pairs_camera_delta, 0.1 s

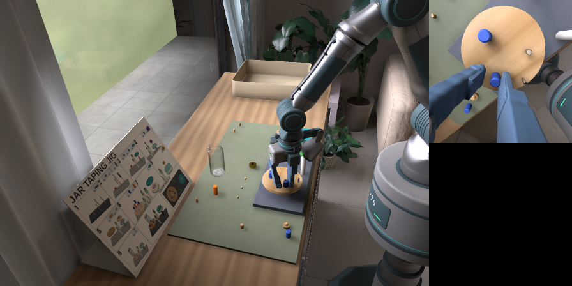R 237 125 1133, 9 82 57, 98 -19 11, 26. Base. Camera 856, -8 -82 -57

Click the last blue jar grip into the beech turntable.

position x=+0 y=-2 z=-1 | base forward=+0 left=+0 turn_left=+0.0
